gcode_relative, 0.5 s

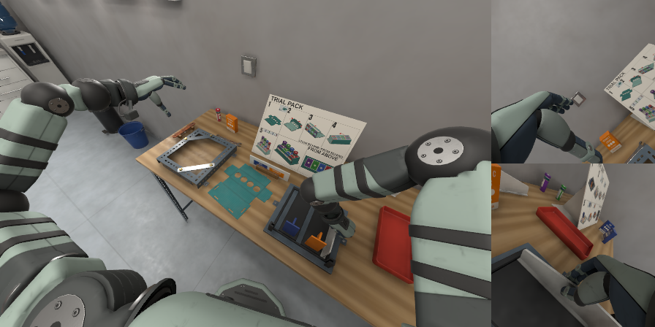R 402 -239 57, 15 -4 -99, -32 -95 -1, 0, tips 12 31 104, 20 44 105, 5 43 104, -8 36 47. L 564 355 371, 51 -33 -79, -74 31 -60, 81, tips 13 10 103, 18 -89 104, 3 -89 105, -11 -90 102. Base. Camera 130 20 635, 64 15 -75, 23 -97 0

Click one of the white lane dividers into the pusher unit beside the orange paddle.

T1 G91 G1 X0.1 Y-0.1 Z-6.5
T1 M100 (thumb) 1.9 10.7 -5.6
T1 M100 (index) -1.3 -4.7 -1.8
T1 M100 (middle) -0.9 -5.4 -3.1
T2 G91 G1 X-0.3 Y0.1 Z0.1
